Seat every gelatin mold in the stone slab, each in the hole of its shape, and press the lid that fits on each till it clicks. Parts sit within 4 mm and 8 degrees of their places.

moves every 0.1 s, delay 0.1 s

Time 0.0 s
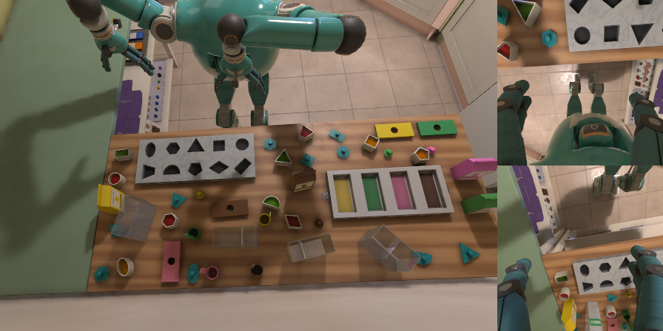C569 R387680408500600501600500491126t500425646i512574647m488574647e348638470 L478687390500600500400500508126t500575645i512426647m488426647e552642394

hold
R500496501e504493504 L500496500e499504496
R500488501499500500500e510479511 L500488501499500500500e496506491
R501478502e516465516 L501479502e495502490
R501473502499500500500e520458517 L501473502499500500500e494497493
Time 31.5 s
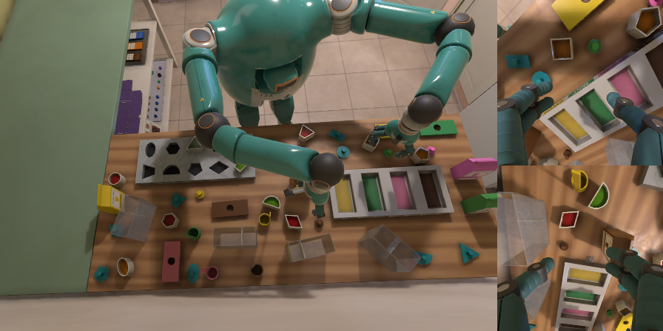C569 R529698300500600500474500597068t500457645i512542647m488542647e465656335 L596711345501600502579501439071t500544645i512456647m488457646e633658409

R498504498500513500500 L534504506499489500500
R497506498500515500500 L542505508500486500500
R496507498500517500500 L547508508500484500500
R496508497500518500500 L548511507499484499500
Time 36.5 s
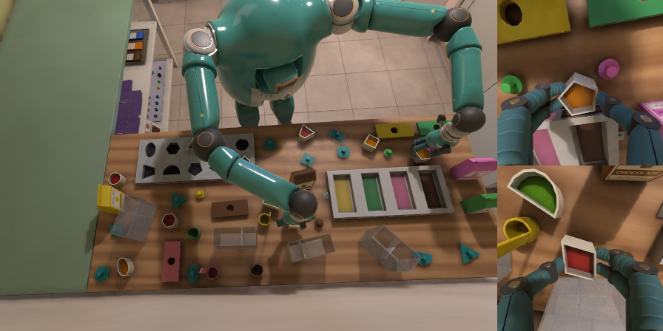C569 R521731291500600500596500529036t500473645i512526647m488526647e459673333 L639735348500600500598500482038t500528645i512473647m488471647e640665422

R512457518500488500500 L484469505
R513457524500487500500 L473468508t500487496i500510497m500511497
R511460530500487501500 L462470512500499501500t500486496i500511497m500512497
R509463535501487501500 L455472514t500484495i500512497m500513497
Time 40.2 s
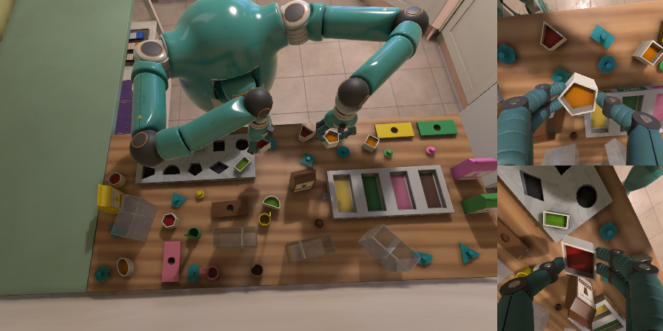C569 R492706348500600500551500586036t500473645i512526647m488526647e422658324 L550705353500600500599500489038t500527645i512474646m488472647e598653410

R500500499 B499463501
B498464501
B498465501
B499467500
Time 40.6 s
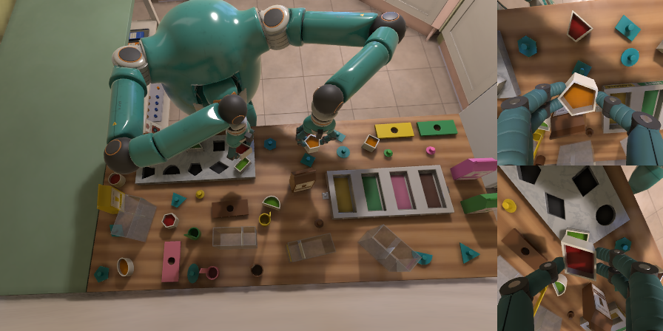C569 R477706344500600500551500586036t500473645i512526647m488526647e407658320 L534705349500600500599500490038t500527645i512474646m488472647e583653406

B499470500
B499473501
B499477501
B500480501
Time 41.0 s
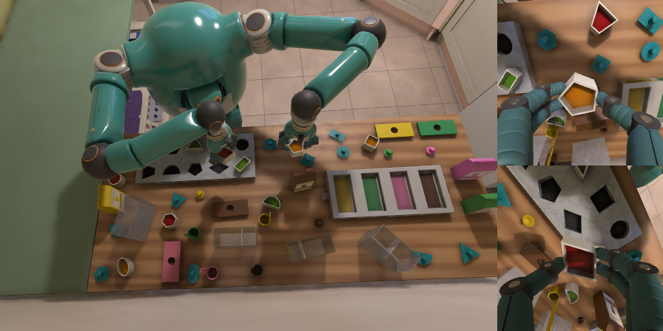C569 R464706341500600500551500586036t500473645i512526647m488526647e394658317 L521705345500600500599500490038t500527645i512474646m488472647e570653403

B500484500
B499487500
B499491500
hold
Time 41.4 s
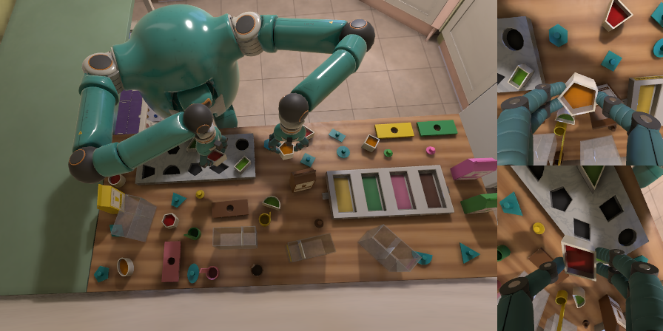C569 R457706339500600500551500586036t500473645i512526647m488526647e387658315 L514705344500600500599500490038t500527645i512474646m488472647e563653401

hold
hold
hold
hold
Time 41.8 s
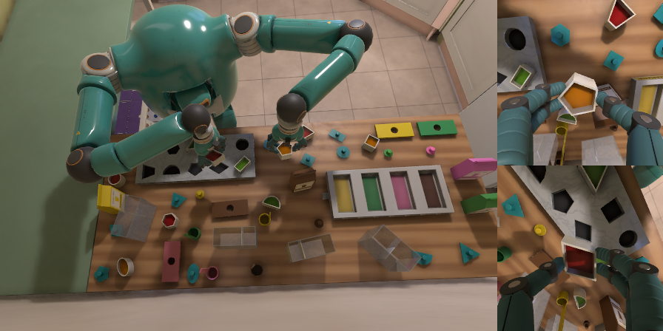C569 R456706339500600500551500586036t500473645i512526647m488526647e386658315 L514705344500600500600500490038t500527645i512474646m488472647e562653401

hold
hold
hold
R500505501
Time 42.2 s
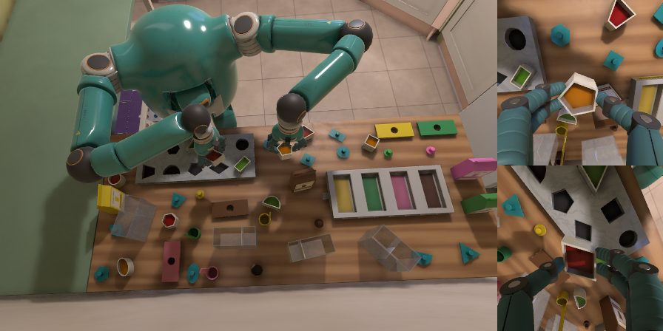C569 R456706339500600500551500586036t500473645i512526647m488526647e386658315 L514705344500600500599500490038t500527645i512474646m488472647e562653401

R499512503500501500500
R499522504500502500500
R499529504499502500500
R500534504500502500500
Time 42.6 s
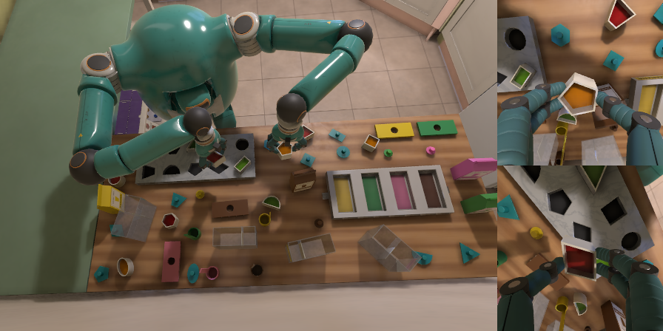C569 R456713340500600500553500585036t500473645i512526647m488526647e386661314 L514705344500600500600500490038t500527645i512474646m488472647e562653401

R500534504500502500500
R500528503
R500518501
R500509500
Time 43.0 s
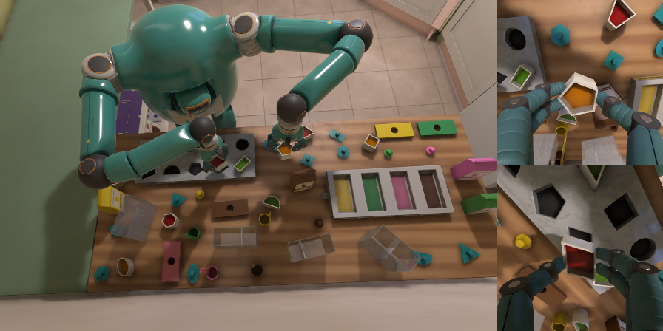C569 R455726342500600500554500584036t500473645i512526647m488526647e386668314 L514705344500600500599500490038t500527645i512474646m488472647e562653401

hold
hold
hold
R498503501
R497506503
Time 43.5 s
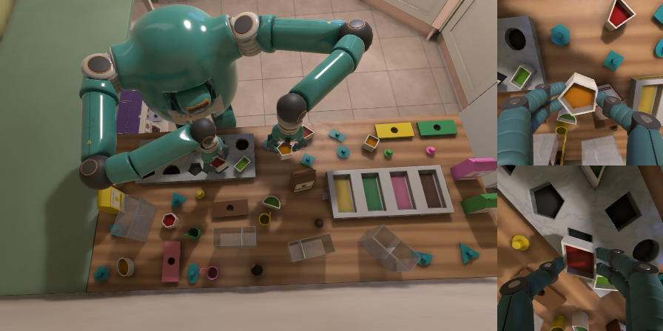C569 R455727342500600500554500584036t500473645i512526647m488526647e386670314 L514705344500600500599500490038t500527645i512474646m488472647e562653401

R498508502501500500500
R499509501
R500509500
R500509500
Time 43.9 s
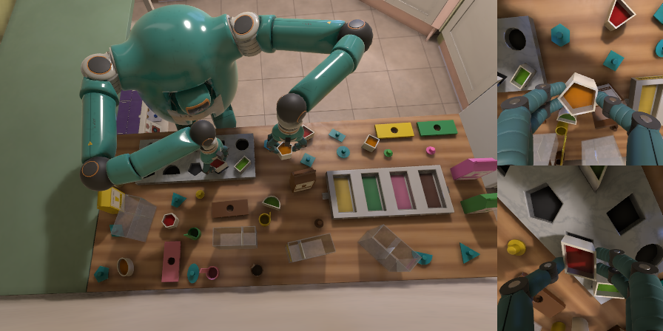C569 R455731342500600501554499584036t500473645i512526647m488526647e386672314 L514705344500600500599500490038t500527645i512474646m488472647e562653401

R500509500
R500510501
R500510500
R500509500
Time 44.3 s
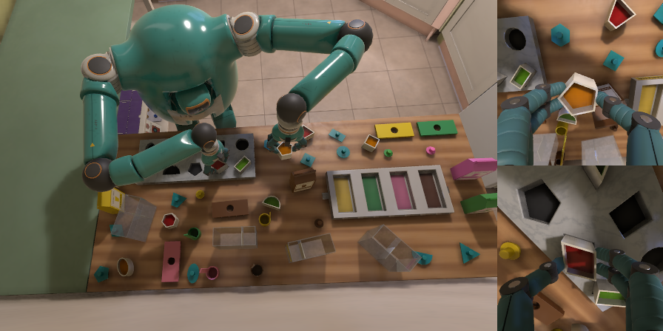C569 R455735343500600501554499584036t500473645i512526647m488526647e386674314 L514705344500600500599500490038t500527645i512474646m488472647e562653401

R500506500
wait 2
R500501500t500511497i500490497m500491497
R500500500t500504499i500497499m500497499
Rt500499500i500501500m500501500
Rt500498500i500502500m500502500
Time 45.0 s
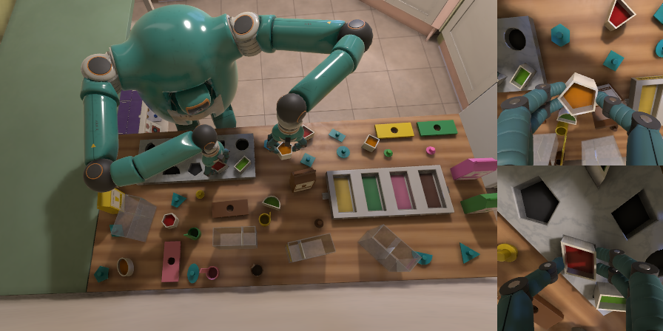C569 R455736342500600501554499584038t500472645i512527647m488527646e386676314 L514705344500600500599500490038t500527645i512474646m488472647e562653401

R500499500t500497500i500503500m500503500
R500498500t500496500i500504500m500504500
R500494500t500488500i500512500m500512500
R500488500t500481500i500519500m500519500 L499500500
R498482498500499500500t500482500i500518500m500518500 L495500500500501500500
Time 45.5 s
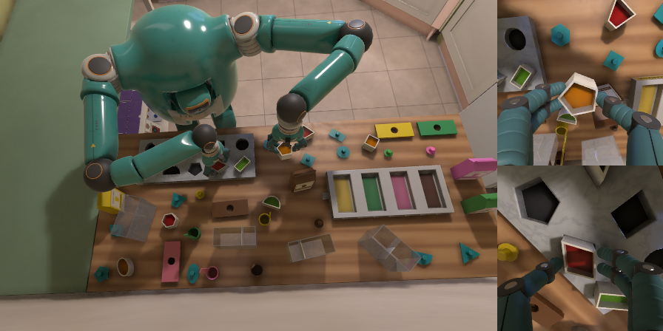C569 R455735342500600501554499584048t500467645i512532647m488532646e386675314 L514705344500600500599500490038t500527645i512474646m488472647e562653401

R495477494500498500500 L489500500500503500500
R488474486500495500500t500495500 L479500500500506500500
R481473477500492500500 L471501500500508500500
R474472469500490500500 L461502500500510500500
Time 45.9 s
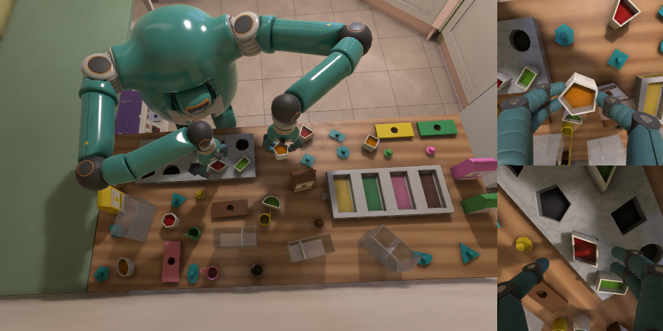C569 R452726339500600501551499586082t500449645i512549647m488549647e382670313 L509705344500600500599500485038t500527645i512474646m488472647e560653398

R471472464500489500500 L453502500500512500500t500490497i500508498m500510498
R468474461500488500500 L448502500500514501500
R467477460500487500500 L446503499500515501500
R467480459500487500500 L445504499500515500500t500489497m500509498e466500460
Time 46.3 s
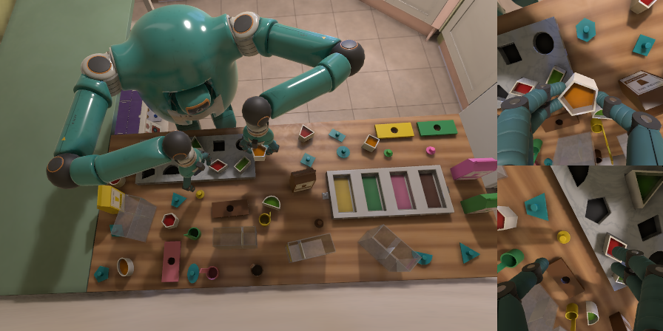C569 R441714324500600501537499593083t500449645i512549647m488549647e367663313 L490706343501600500595499468038t500528645i512474646m488472647e553655383

R467482459499487500500 L445504500500515500500
R465485458499487500500 L446504500500514501500
R465487458499487500500 L446507500500514501500
R465488458500487501500 L447511500500514501500
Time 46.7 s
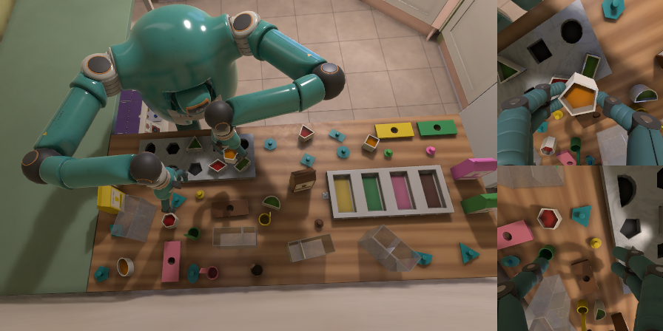C569 R427706306501600501518499598083t500449645i512549647m488549647e354660316 L466708343501600500586499448038t500528645i512474646m488472647e537655366

R465488457500487501500 L448515500500515500500
R464489457499487500500 L451519500500515500500
R464491458499487500500 L455522500500514501500t500488497m500510498
R463493458499487500500 L465524500500511501500t500487496i500510497m500511497
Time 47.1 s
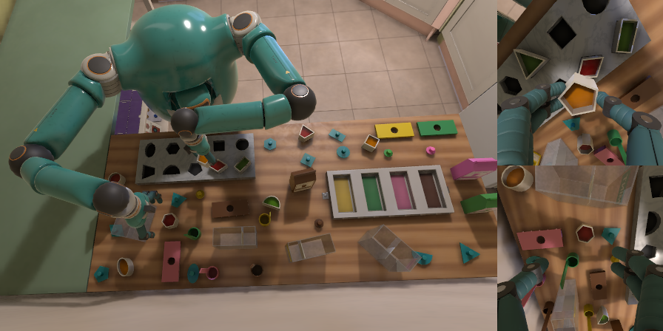C569 R412701287500600501499499600083t500449645i512549647m488549647e346659319 L444714342501600500572499431038t500528645i512474646m488472647e518659354

R463496459499487500500 L475523500500508501500t500485496i500511497m500512497
R463502460499488500500 L486519500t500484496m500513497
R463509464499488501500 L493515500499502500500t500487497i500509498m500511498
R465519471499488501500 L498508501t500489497i500508498m500509498
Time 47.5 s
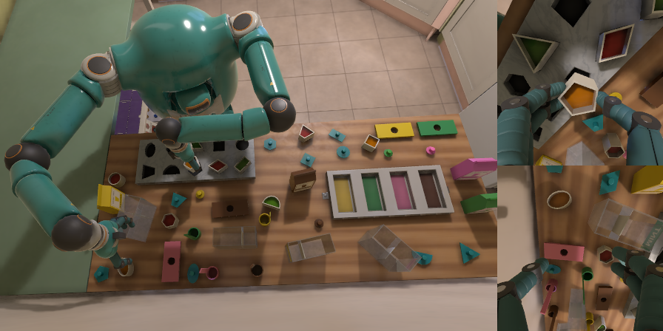C569 R396700269501600501481499598083t500449645i512549647m488549647e345659319 L432724342501600500563500422038t500528645i512474646m488472646e507665350

R468528477499489500500
R473537484499490500500
R478543490499491500500
R485543494499494501500 L500500500
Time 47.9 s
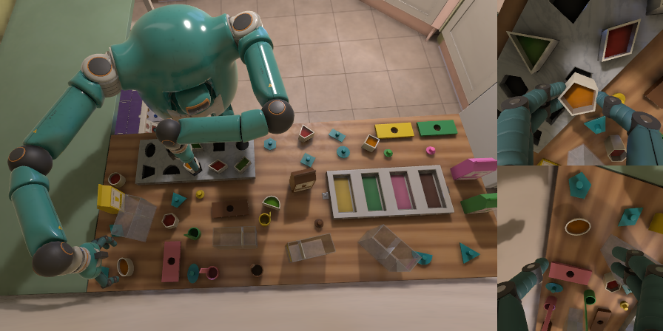C569 R383711258501600501465500594083t500449645i512549647m488549647e342664320 L432726342501600500562499422038t500528645i512474646m488472647e506665349

R491537497499497501500
R497527499
R499518500
R501509500
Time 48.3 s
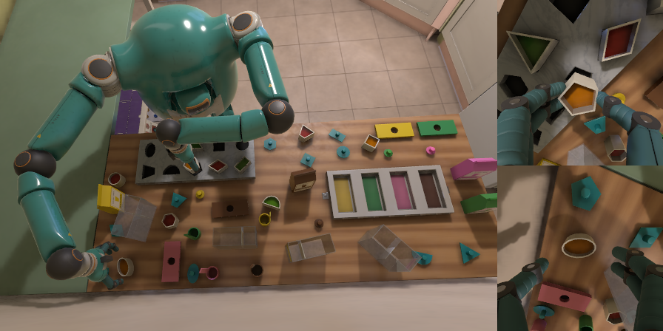C569 R378728256500600500459500591083t500449645i512549647m488549647e340671320 L432726342501600500563499422038t500528645i512474646m488472647e506666349

hold
R500500500
hold
Rt500506500i500496500m500496500
R499504498t500507500i500495500m500495500 L501503500
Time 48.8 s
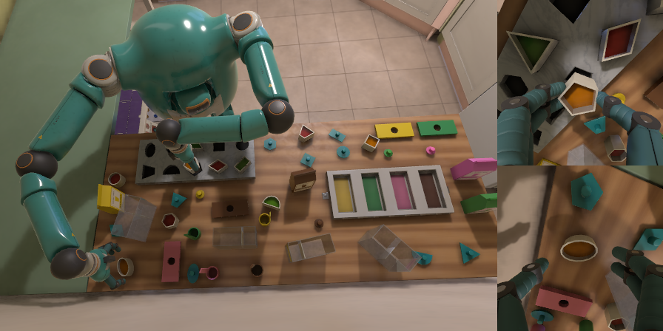C569 R378729256500600500459500591083t500449645i512549647m488549647e340672320 L432726342501600500563499422038t500528645i512474646m488472647e506666349

R498510497m500495500 L501506501
R499515497t500502500i500495500m500495500 L501509501
R499515497i500495500m500495500 L501509501
R500514499t500501500i500495500m500495500 L500509500
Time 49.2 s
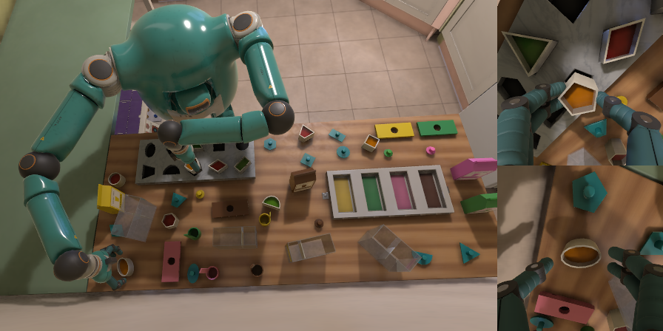C569 R378734255500600500459500591071t500455646i512544647m488544646e341673320 L432729342501600500563499422038t500528645i512474646m488472647e507667349

R500512500t500504500i500495500m500495500 L500508500500499501500
R500508500t500505500i500495500m500495500 L500509500
R500505500t500505500i500495500m500495500 L500510500500500500500
Rt500505500i500495500m500495500 L500510500
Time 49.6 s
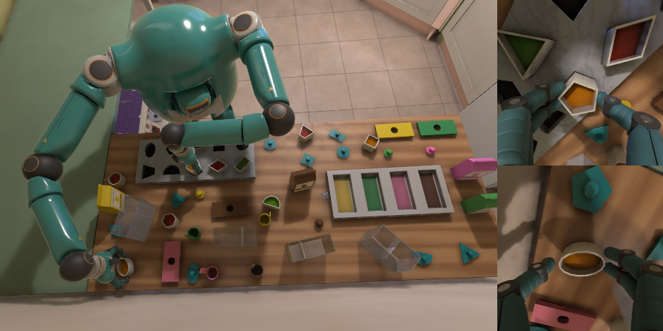C569 R378738255500600500459500591062t500459646i512538647m488538646e341676320 L432733342500600500563500422038t500528645i512474646m488472647e507669349

Rt500505500i500495500m500495500 L500509500
Rt500505500i500495500m500495500 L500506500
Rt500501500i500495500m500499500
Ri500499500 Lt500488497m500510498
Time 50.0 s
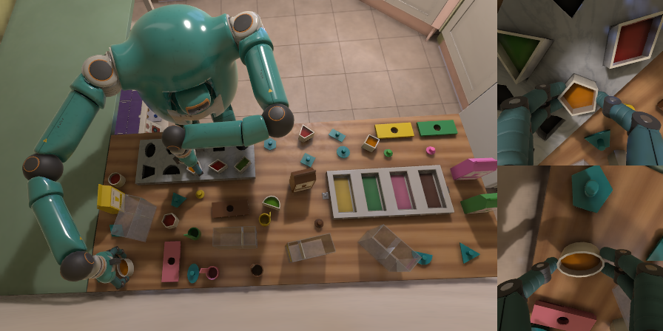C569 R378739255500600500459500591054t500462646i512533647m488534647e341676320 L432735342500600500563499422038t500528645i512474646m488472647e507671349

Rt500507499i500496499m500495499 Lt500487496i500510498m500511497
R500499500t500513497i500492498m500491498 Lt500489497i500508498m500509498
R500495500t500518496i500488497m500487497 Lt500496499i500503499m500503499
R500488500t500516497m500488498 L500500500t500501500i500499500m500499500
R501478500t500516497i500487498m500487498 L500499500t500502500i500498500m500498500
R505470500i500488498 Lt500503500i500497500m500497500
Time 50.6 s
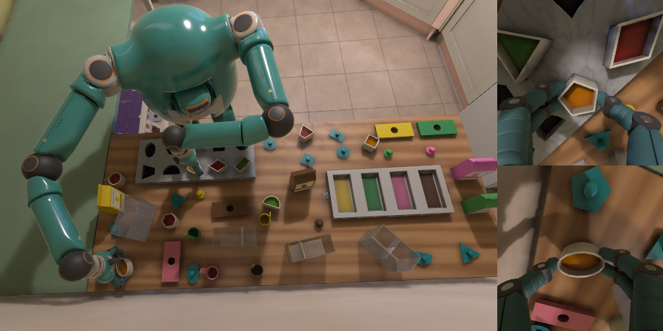C569 R378737255500600500459500591051t500465645i512532646m488533646e341675320 L432735342500600500563500422040t500528645i512473646m488471647e507671349

R514463500501500499500 Lt500504500i500496500m500496500
R524459501 L500498500t500512500i500487500m500488500
R533460505 L500494500t500515500i500485500m500487500
R539464510500501501500 L500489500t500512500
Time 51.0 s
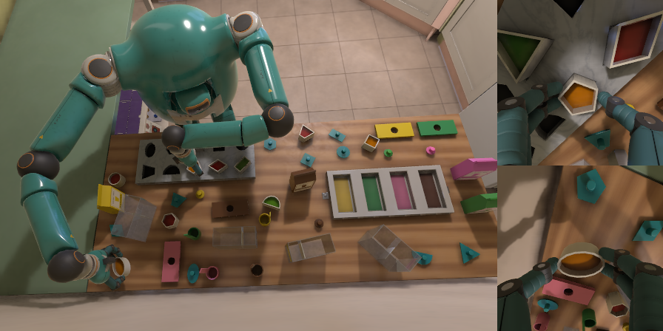C569 R383722255501600500459500591051t500465645i512532647m488533646e344669319 L432735342500600500563500422050t500534645i512468647m488466647e507671349

R541472518e513485496 L502483499
R540478526500501500500 L505477497500501500500m500498500
R538485535 L511473492500504500500
R536490540500502499500 L519472486500508500500
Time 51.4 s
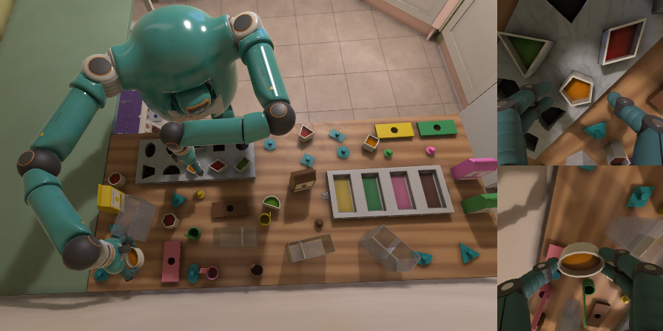C569 R400709263500600500461500592051t500465645i512532647m488533646e350662317 L433728342500600500562500422072t500545645i512456647m488456647e508667349

R533495544 L529476480501510500500
R532497546501502500500 L536479476500512500500
R530498547501502500500 L540483473500513500500
R528499548501502500500 L541487471500513500500
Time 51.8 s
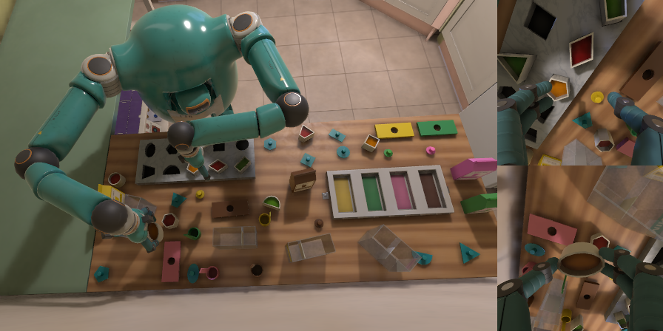C569 R414706282500600500463500593051t500465645i512532647m488533646e350661317 L444717334500600500551500414073t500545645i512456646m488456647e518662353

R526499548501502500500 L542492471500514499500
R525500546501502500500 L542495471500514499500
R522500539 L541496472500513500500
R518500532500502499500 L539497473500513500500
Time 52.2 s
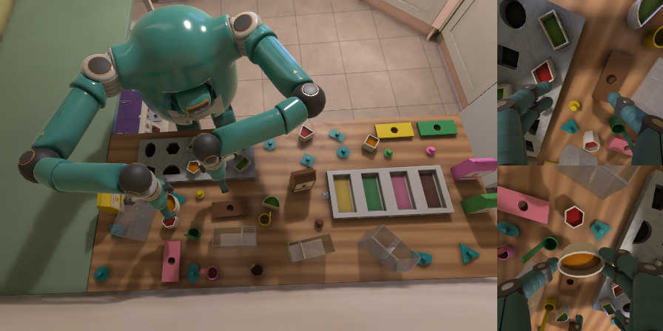C569 R425705303500600500466500594051t500465645i512532647m488533646e353661316 L463713322500600500532500405073t500545645i512456646m488456647e528661358

R513500524 L534498477499511500500
R509500516501501500500 L527499481499509500500
R504500508 L519499486500506499500
R501500502 L513499491500504499500
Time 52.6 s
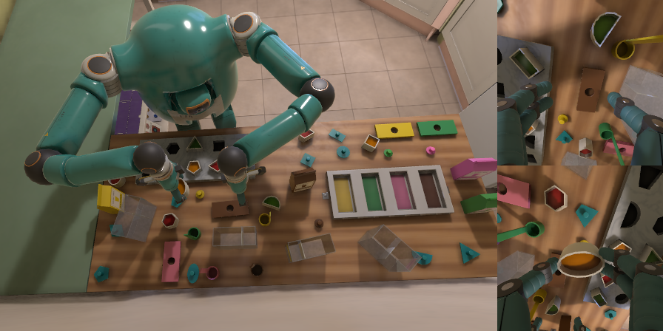C569 R431706314500600500468500595051t500465645i512532647m488533646e357661315 L477712312499600500517500401073t500545645i512456646m488456647e534662362

L506499495
L502500498
hold
hold
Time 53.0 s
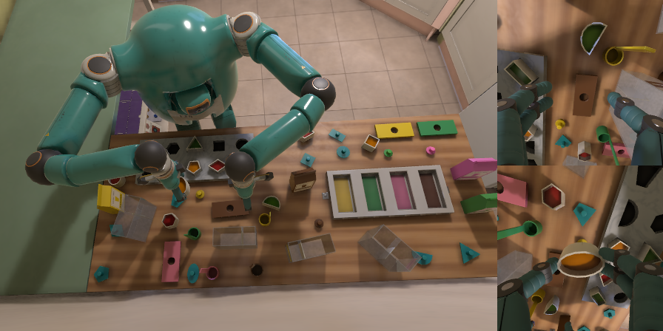C569 R431706315500600500468500595051t500465645i512532647m488533646e358661315 L481711310500600500513500401073t500545645i512456646m488456647e534662362

B498499497
B493497486
B486495472
B479493457
B473490445
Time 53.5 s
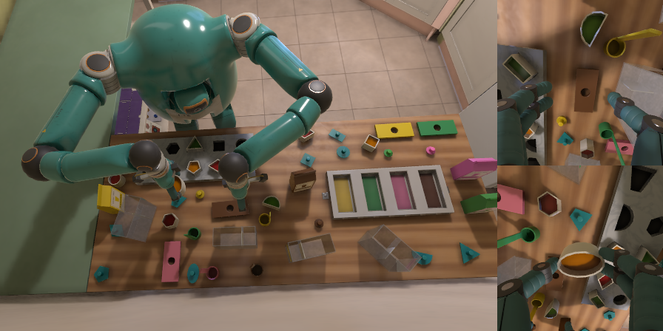C569 R425706316500600501472499596051t500465645i512532647m488533646e351661320 L475712309500600500509500400073t500545645i512456646m488456647e530662361

B469488435
B466488430
B464488427
B464488427
